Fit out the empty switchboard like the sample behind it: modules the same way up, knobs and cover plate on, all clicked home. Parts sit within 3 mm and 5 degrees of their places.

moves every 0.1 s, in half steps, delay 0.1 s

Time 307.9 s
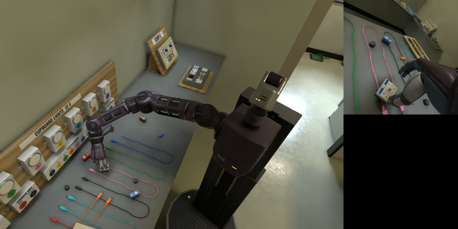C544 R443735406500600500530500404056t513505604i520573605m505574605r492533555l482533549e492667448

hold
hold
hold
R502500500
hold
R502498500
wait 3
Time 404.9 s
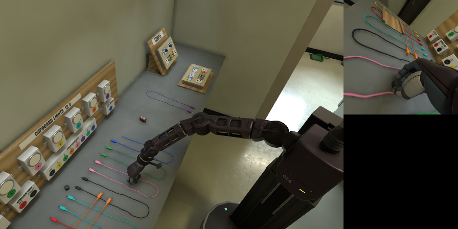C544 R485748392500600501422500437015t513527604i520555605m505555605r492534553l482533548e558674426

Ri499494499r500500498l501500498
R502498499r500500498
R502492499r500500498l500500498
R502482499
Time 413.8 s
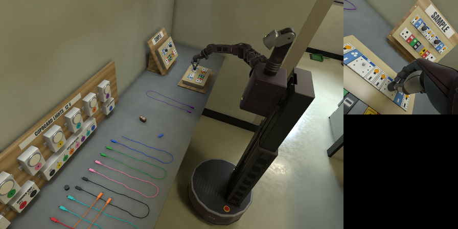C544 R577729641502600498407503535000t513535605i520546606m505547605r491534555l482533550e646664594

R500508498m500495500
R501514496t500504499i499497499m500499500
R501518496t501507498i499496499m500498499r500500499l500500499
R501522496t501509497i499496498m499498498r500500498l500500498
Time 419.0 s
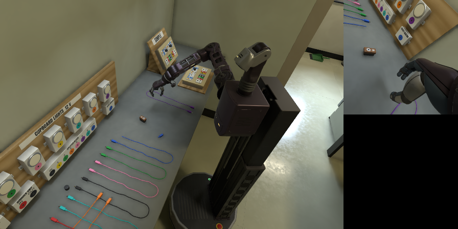C544 R493723520500600500401500485038t512514604i520564605m505565605r492534555l482533550e566648540

B540558580
B539556578
B538555577
B535552572
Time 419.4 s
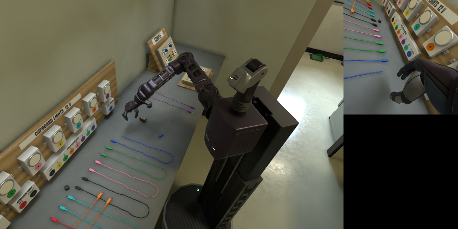C544 R463723463500600501407500462038t512514604i520564605m505565605r492534555l482533550e529648501

B534549568
B531545562
B528539555
B525534548
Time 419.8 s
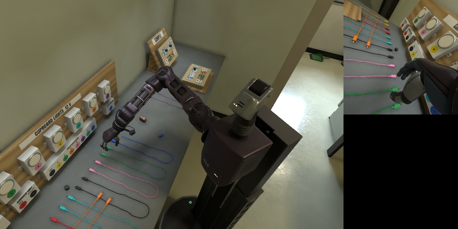C544 R449723412500600501417500445038t512514604i520564605m505565605r492534555l482533550e507648464

B521528540
B516521531
B511515521
B507509513
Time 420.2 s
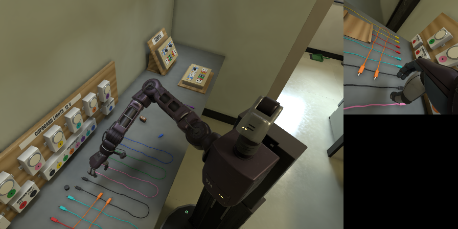C544 R445723382500600501423500436038t512514604i520564605m505565605r492534555l482533550e499648444

hold
hold
hold
hold
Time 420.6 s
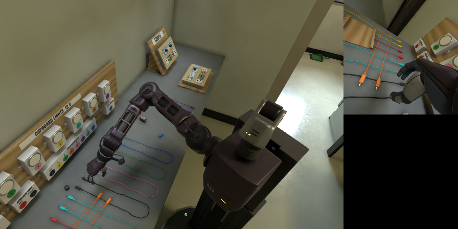C544 R445723379500600500424500435038t512514604i520564605m505565605r492534555l482533550e498648442

hold
hold
hold
hold
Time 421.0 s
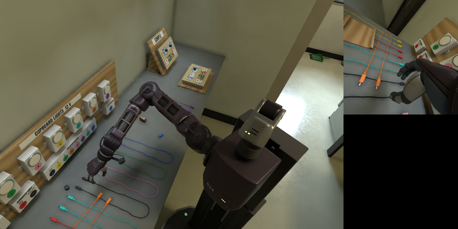C544 R445723379500600500424500435038t512514604i520564605m505565605r492534555l482533550e498648442

R482502500
R457502498
R422506498500502500500
R397508500
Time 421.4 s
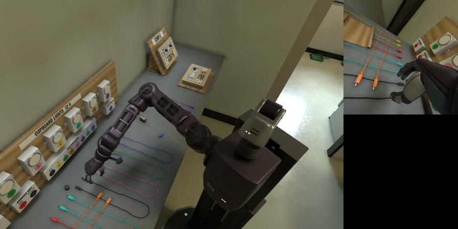C544 R439724379500600500424500435038t512514604i520564605m505565605r492534555l482533550e494651439

R383510501500502500500
R381510500500502500500
R393516501
R411524501500502502500
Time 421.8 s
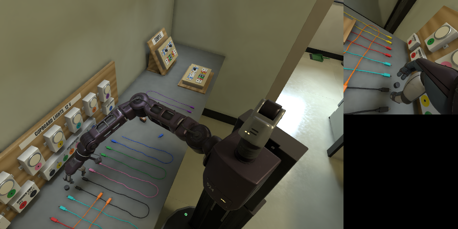C544 R415726380501600500423501436038t512514604i520564605m505565605r492534555l482533550e484660426

R442540501
R473554500501502502500
R494548501
R502534500
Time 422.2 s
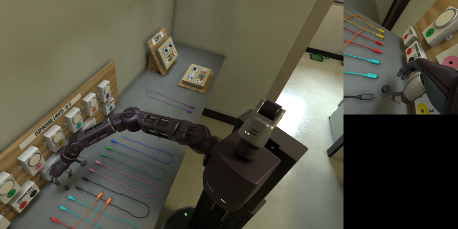C544 R405735380501600500423500437038t512514604i520564605m505565605r492534555l482533550e480668416

R504518499
hold
hold
hold
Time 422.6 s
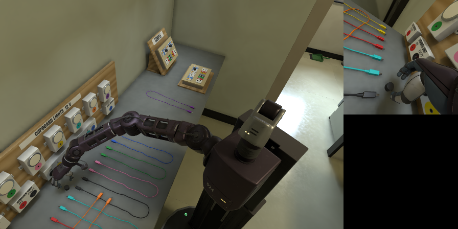C544 R405739380500600500423500437038t512514604i520564605m505565605r492534555l482533550e480670416

hold
hold
R502496500
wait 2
R504496499
hold
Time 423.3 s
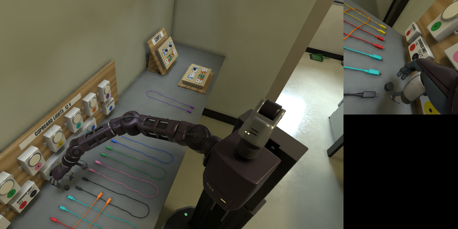C544 R405738380500600500422500437038t512514604i520564605m505565605r492534555l482533550e480669416

hold
R501508496
R501520494
R501534494
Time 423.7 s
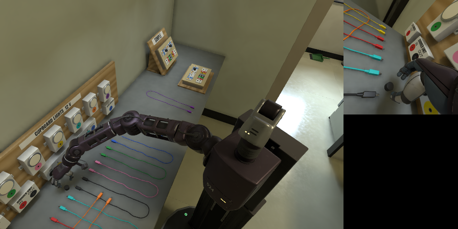C544 R405740380500600500422500437038t512514604i520564605m505565605r492534555l482533550e480671415

R503540495
R503534497
R502524499t500506500i500494500m500494500
R502512499t500512500i500488500m500488500
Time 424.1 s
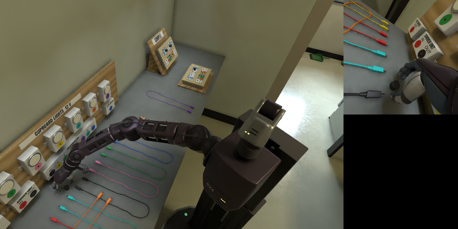C544 R405747379500600500423500437036t512515604i520563605m505564605r492534555l482533550e480675411

Rt500512500i500488500m500488500
R502500499t500511500m500490500
R502500499t500503500i500494500
Rt501502499i499498499m500499499
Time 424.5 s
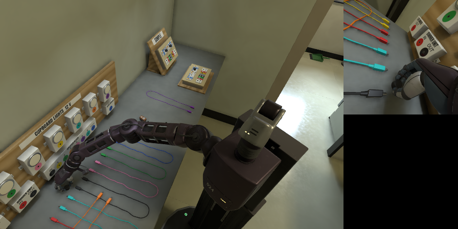C544 R405748379500600500422500437016t512524605i520553606m505553606r492534555l482533550e480676410

R504502499500500498500t501507498i499496499m500497498r500500498l500500499
Rt502512496i499495498m500496497l500500498
Rr500500497
Rt501512497i499493498m500494498l501500498
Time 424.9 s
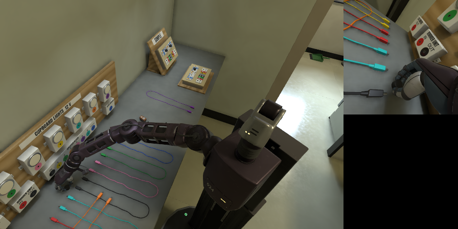C544 R405748379501600500422501437015t512524604i520553606m505553605r492534554l482533549e480676410

R502490499r500500498l501501498
R502474499r500500498
R502444499
R502410499r500500498l500500498e502440542
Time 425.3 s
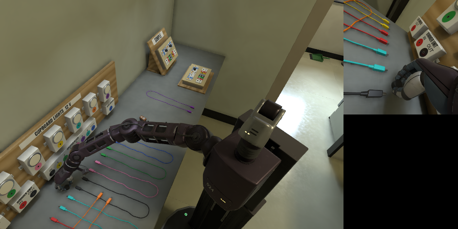C544 R405743379501600500422501437015t512524604i520552605m505552605r492534551l483534546e480673413

R515394499
R537402501
R569428502500500502500r500501498l500500498
R602466502
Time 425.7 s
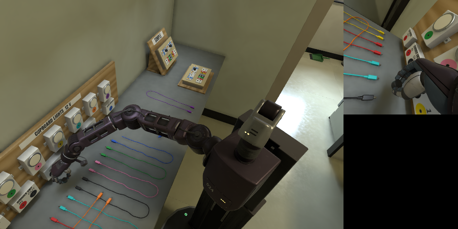C544 R409726379500600500422500437015t512524604i520552605m505552605r492534550l482534545e484660426

R611488502500500500500
R593498499
R558500497r500501499l500501500
R526502496
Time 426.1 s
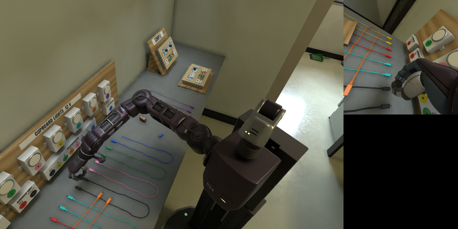C544 R429723380499600500422500437015t512524604i520552605m505552605r492535548l482534543e492653437

hold
hold
hold
hold
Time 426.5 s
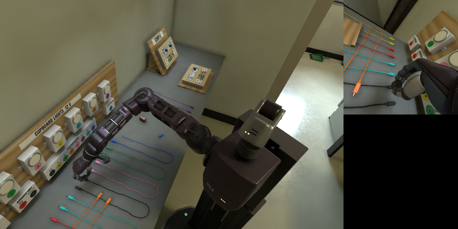C544 R430723380500600500422500437015t512524604i520552605m505552605r492536548l482535543e492653437

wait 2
R500502500
hold
R502500499
hold
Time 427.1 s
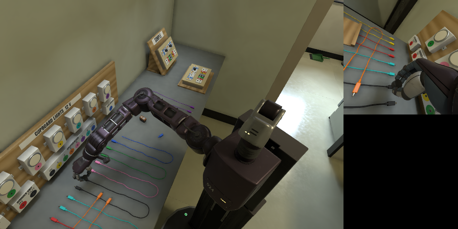C544 R430723380500600500422500437015t512524604i520552605m505552605r492536548l482535543e492653437

hold
hold
B498497495
B494493487
B489489478
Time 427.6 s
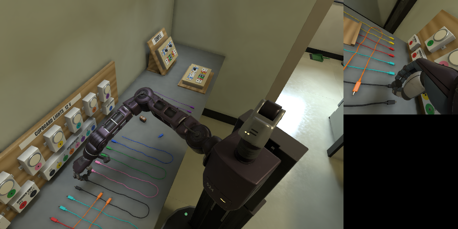C544 R430723383500600501421500438015t512524604i520552605m505552605r492536548l482535543e493653440

B485484469
B481480460
B477475451
B474472445
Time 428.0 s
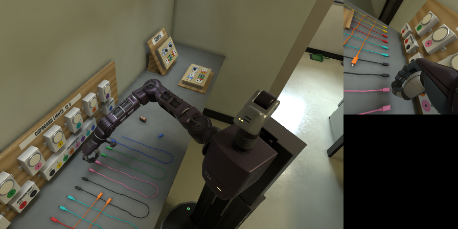C544 R434723413500600500415500448015t512524604i520552605m505552605r492536548l482535543e504653461

B470469437
B467467432
B464464427
B463463424
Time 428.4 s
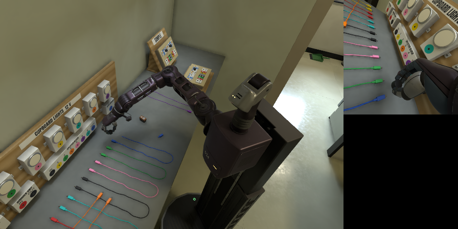C544 R450723462500600500406500466015t512524604i520552605m505552605r492536548l482535543e528653496

B461462421
B460460417
B460460418
B460460418
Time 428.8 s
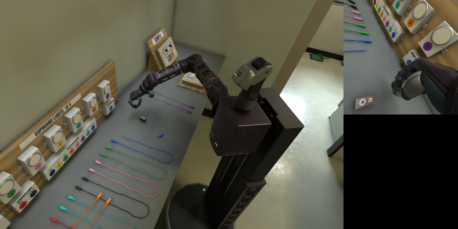C544 R481723516500600500401500489015t512524604i520552605m505552605r492536548l482535543e565653530

B459460418
B462463422
B464464425
B466466431
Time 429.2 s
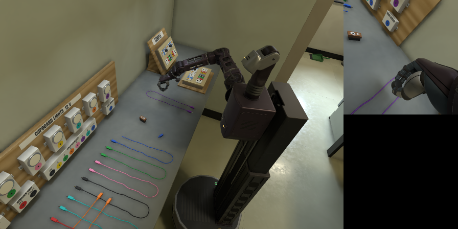C544 R524723560500600500401500513015t512524604i520552605m505552605r492536548l482535543e608653553

B469468436
B471471441
B476474448
B479478455
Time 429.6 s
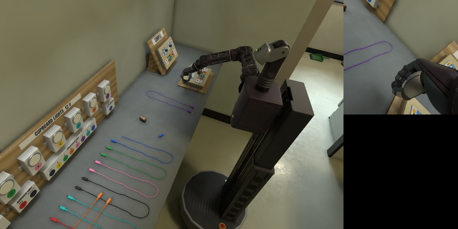C544 R566723587500600500405500532015t512524604i520552605m505552605r492536548l482535543e644653564

B484482464
B488487474
B492491483
B496496492
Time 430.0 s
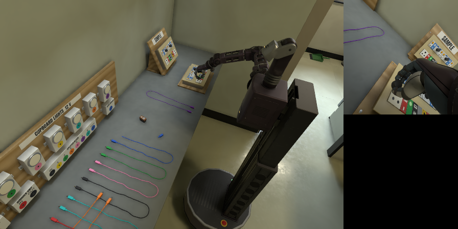C544 R582723595500600500408500539015t512524604i520552605m505552605r492536548l482535543e661653567

hold
hold
hold
hold
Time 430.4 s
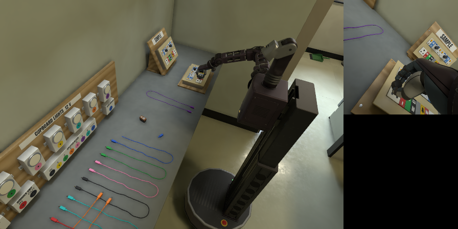C544 R582723595500600500408500539015t512524604i520552605m505552605r492536548l482535543e662653567

hold
hold
hold
R490498514
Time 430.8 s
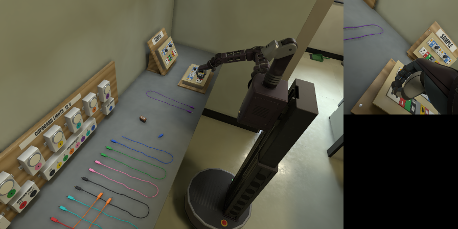C544 R582723595500600500408500539015t512524604i520552605m505552605r492536548l482535543e662653567

R480498534500498500500
R465498560
R456498580500498500500
R451500587500496500500
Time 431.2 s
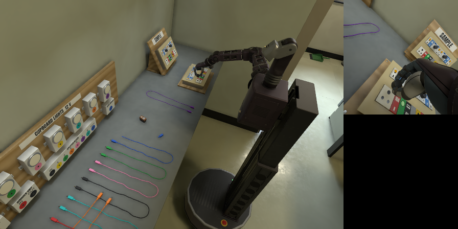C544 R576723606500600500407500538015t512524604i520552605m505552605r492536548l482535543e653658568

R454504582
R468516556502498500500
R482526531
R493528511
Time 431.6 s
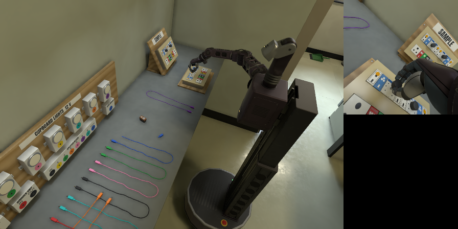C544 R569726619500600499407500536015t512524604i520552605m505552605r492536548l482535543e638665568

R500520502
R500512498
hold
hold
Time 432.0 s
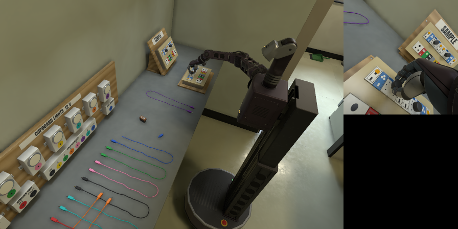C544 R569730620500600500407500536015t512524604i520552605m505552605r492536548l482535543e636666568

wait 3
R501496496
hold
Rt501513496m500495499r499501499
hold
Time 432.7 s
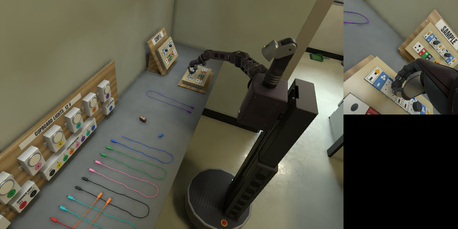C544 R569729620500600500407500536015t512524604i520552605m505552605r492536547l482535543e636666568

hold
R500500498
R500502498
R500504498
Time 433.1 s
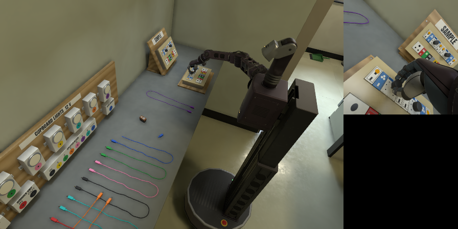C544 R569730620500600500407500536015t512525604i520552606m506553606r491536547l482535543e636666568

R502508499
R502510499
R500510498
R499506496
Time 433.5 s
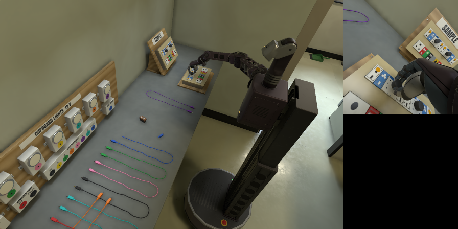C544 R569732620500600500407500536015t512525604i520552606m506553606r491536547l482535543e635668568

R499504496
hold
Rt502512497m499493497
R500498498
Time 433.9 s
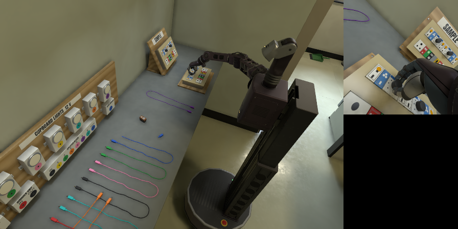C544 R569732620500600500407500536015t512525604i520552606m505553606r491536547l482535543e635668568

hold
hold
hold
R500500498t501509497i499495498m500496498
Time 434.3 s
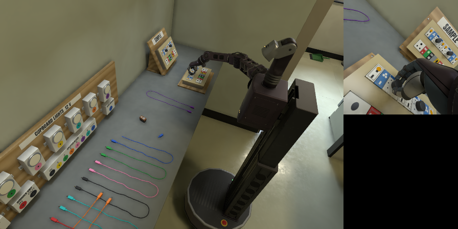C544 R569732620500600500407500536015t513525604i520552606m505552606r491536547l482535543e635668568

R500502498t500503499i500498499m500499499
Rt500499500i500501500m500501500
R499496496t500497500i500503500m500503500
R501490496t500495500i500505500m500505500
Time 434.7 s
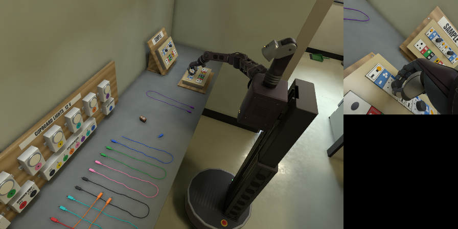C544 R569733620500600500407500536018t512522605i520554605m505554606r491536547l482535543e635668567

R500478498t500494500i500507500m500507500r500498502l500500501
R500470498t500506500i500495500m501495500r501497509l501498507
R499476496t500506500i500495500m501495500
R499490496t500507500
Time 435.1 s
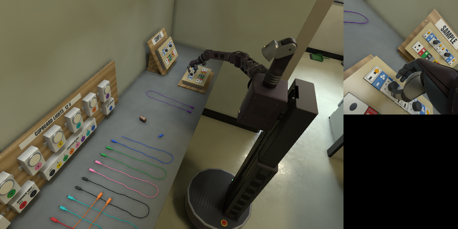C544 R569728620500600500407500536017t512523605i520553606m506553606r492533554l482533548e636666568

R500500498499500498500t500505500i499494500m500494500
R498502500t500505500m500494500
R498502500t500505500i500494500m500494500
R499502498500500498500t500505500i500494500m500494500
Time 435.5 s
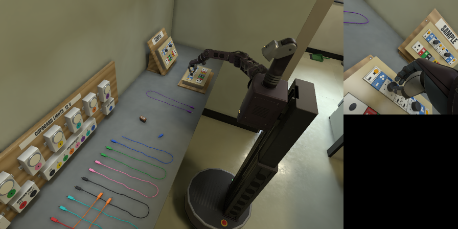C544 R569729620501600499407501536004t513530605i520547606m506547606r492533556l482533550e635667568

R501502496t500505500i500494500m500494500
R501502496t500505500
R501508496t500505500
R500514498t500505499i499497499m499497499r500501499
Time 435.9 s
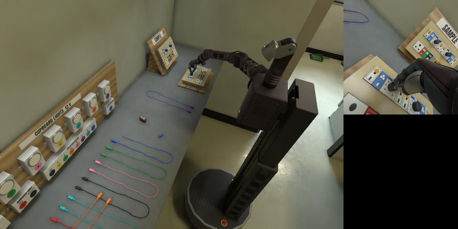C544 R569730620502600500407502536000t513534605i520543606m506542606r492533556l482533550e634667568

R500516498t501506498i499496499m499497498r500501498l500500499
R501522496t500507497l500500498
R500528498t501509497m500497498r500500498
R500532498t501511496i499496498m500496497r500500498l500500498
